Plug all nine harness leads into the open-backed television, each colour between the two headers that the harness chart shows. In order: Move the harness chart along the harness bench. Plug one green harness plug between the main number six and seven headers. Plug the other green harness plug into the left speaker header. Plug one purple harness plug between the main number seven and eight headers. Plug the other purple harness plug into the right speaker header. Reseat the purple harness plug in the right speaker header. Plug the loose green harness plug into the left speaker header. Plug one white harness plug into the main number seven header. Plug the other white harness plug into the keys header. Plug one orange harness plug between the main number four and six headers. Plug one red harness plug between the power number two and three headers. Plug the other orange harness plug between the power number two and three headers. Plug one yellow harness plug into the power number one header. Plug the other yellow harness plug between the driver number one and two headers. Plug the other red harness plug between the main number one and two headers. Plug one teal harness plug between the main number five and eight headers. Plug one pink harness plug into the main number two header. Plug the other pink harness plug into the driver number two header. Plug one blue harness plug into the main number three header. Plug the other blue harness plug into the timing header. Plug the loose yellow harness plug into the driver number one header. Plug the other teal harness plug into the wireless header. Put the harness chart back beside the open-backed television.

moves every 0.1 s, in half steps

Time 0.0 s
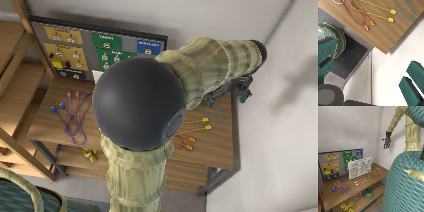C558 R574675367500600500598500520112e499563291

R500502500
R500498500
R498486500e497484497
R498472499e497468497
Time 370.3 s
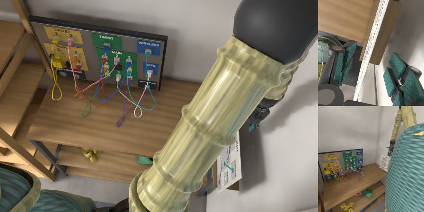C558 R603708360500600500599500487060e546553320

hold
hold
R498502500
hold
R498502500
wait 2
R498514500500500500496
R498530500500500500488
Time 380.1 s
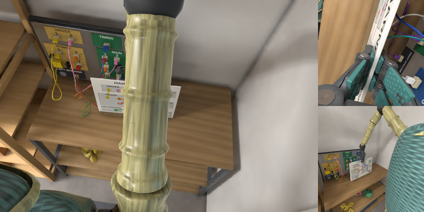C558 R492726416500600501507499600005e503568353

hold
hold
hold
hold
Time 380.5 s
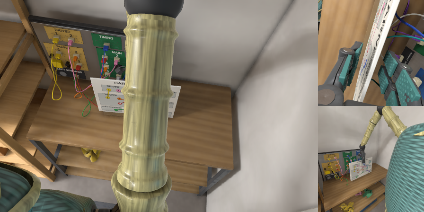C558 R492727416500600501507499600040e503568353

hold
R498496499
R498474500e497478478
R500450498e499466463
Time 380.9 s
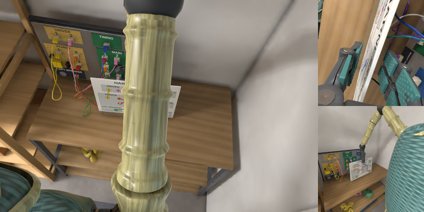C558 R492725416500600501507499600040e503567352

R501438496
R503436497500504500510
R514440497498516500500
R526446496498530500523
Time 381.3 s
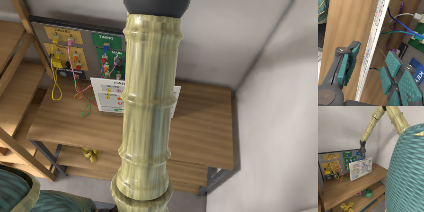C558 R493711416500600501512499599051e504559343

R535446494500540500500
R541446490500542500508
R535456490500536500500
R525470494500528500500
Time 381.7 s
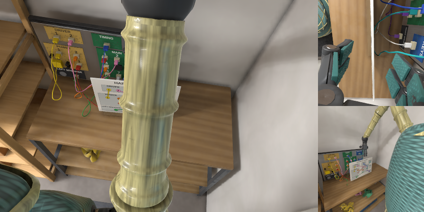C558 R500700414500600501538499593070e504552334

R512486499
R502498501498504499500
hold
hold
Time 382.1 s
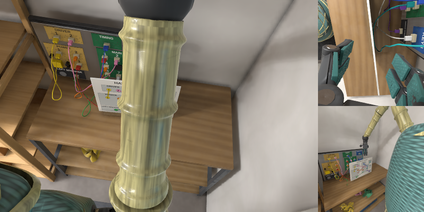C558 R503698414500600500546500589070e503552333

R477494499492508485503e433500502
R452486499482518469508e360512507
R418478499477528454500e330528511
R393474499474536444513e346542518
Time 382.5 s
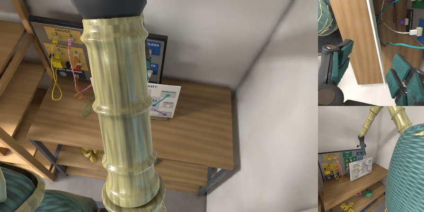C558 R494695414519598488557499582070e480555335

R391472501481538445500e374548522
R397478506488536451518e394554521
R396484512497536460500e428550525
R391490518502534467506e463546534
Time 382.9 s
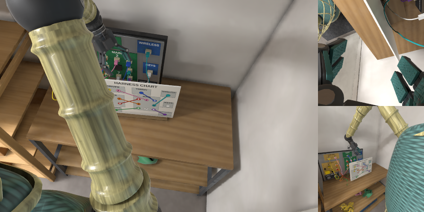C558 R471689415546584471574482564088e458565339

R389498526510534475500e489540542
R392504532517534484505e502536541
R395508535523534494500e492530527
R393510536530534505504e498520519
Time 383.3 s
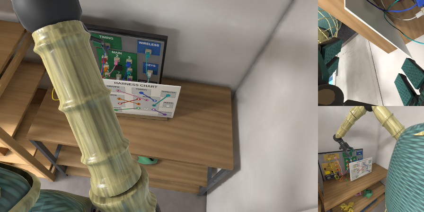C558 R447689422549581469584465541100e454574347

R387510535534536514500e502508508
R388508537539536526506
R390510538542538537500
R394508538544538545500
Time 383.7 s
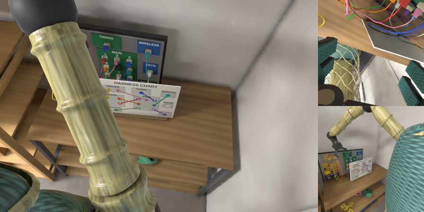C558 R423691430527594482596473508110e453575347

R411506531537532545500
R436504523528522539500
R466502514516512523500
R489500507
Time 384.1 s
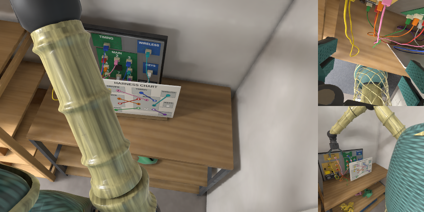C558 R409692435502600499599498487110e456571345

hold
hold
hold
hold
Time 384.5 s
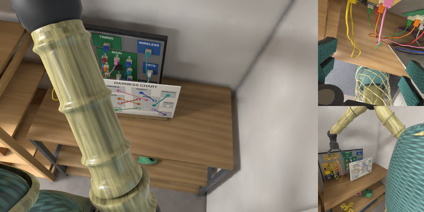C558 R409691435501600500599499487110e456571345

R502502500
R502504500
hold
hold
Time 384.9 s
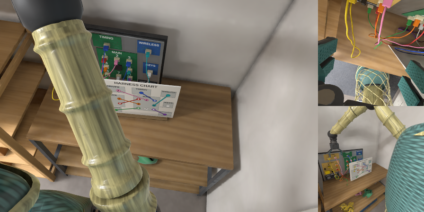C558 R409692435501600500599499487110e456571345

hold
R522496489
R550492478
R582486464502500501500
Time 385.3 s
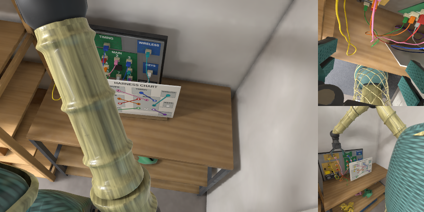C558 R416691432500600500599500487110e460568343

R600482456
R607480450502500500500
R607480450
R609480449502500500500
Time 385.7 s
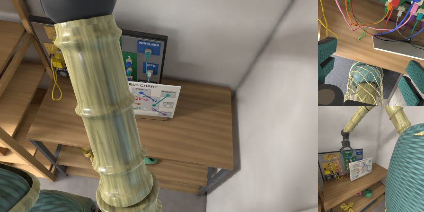C558 R439686421500600502599501487110e474556334

R604482453
R587484461
R561490471500502498500e543476471
R530496487e523488482
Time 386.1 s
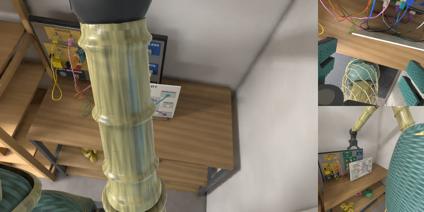C558 R456683414499600504599501487110e487548326

R507500496
hold
hold
hold
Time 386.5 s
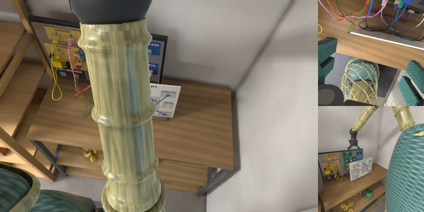C558 R456683414500600503599500486110e487548326

hold
hold
hold
hold
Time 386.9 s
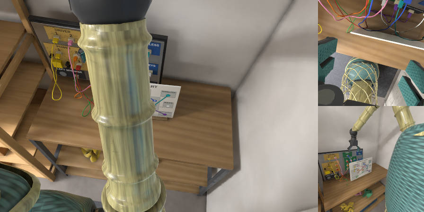C558 R456683414500600503599500486110e487548326

hold
hold
hold
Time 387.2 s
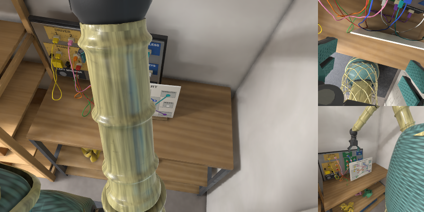C558 R456683414500600503599500486110e487548326

R500502500
done
